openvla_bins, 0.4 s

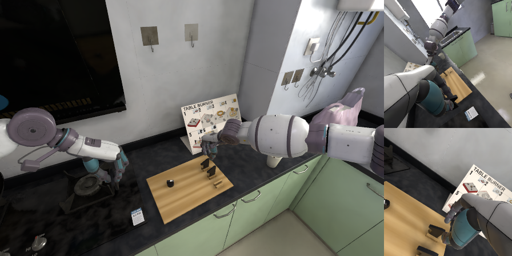R 89 140 877, 0 81 59, -49 -52 70, 25, tips 21 35 153, 30 80 154, 6 80 155. L -260 159 546, 0 81 59, -92 23 -31, 3, tips 21 -44 153, 30 -68 155, 5 -69 154. Base. Head 4 36. Camera 1547, 0 -81 -59

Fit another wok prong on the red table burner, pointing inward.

120 136 130 128 127 127 43 129 131 127 128 127 127 128 127 127 128 128 128 128 128 128 0 128 128 128 128 128 128 128 128 128 128 128 128 128 128
